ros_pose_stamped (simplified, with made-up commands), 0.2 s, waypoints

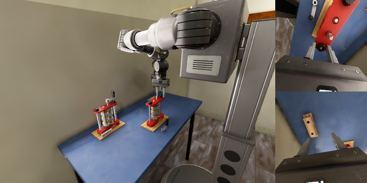R 490 -221 161, 0 1 -100, -100 1 0, 68. L 341 -24 192, 0 0 -100, 98 22 0, 36. Base. Camera -82 706 553, 61 -70 -37, -76 -64 -5
right_pose: {position: {x: 0.4905, y: -0.2211, z: 0.1611}, orientation: {x: -0.703, y: 0.712, z: 0.004, w: 0.002}}
right_gripper: {position: 0.0681}
left_pose: {position: {x: 0.3409, y: -0.0241, z: 0.1918}, orientation: {x: 0.626, y: 0.780, z: -0.001, w: 0.001}}
left_gripper: {position: 0.0357}
base: {forward: 0.0000, left: 0.0000, turn_left: 0.000}

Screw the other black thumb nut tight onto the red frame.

right_pose: {position: {x: 0.4906, y: -0.2210, z: 0.1610}, orientation: {x: -0.703, y: 0.712, z: 0.004, w: 0.002}}
left_pose: {position: {x: 0.3410, y: -0.0239, z: 0.1917}, orientation: {x: 0.626, y: 0.780, z: -0.001, w: 0.001}}
left_gripper: {position: 0.0147}
base: {forward: -0.0001, left: 0.0000, turn_left: 0.000}
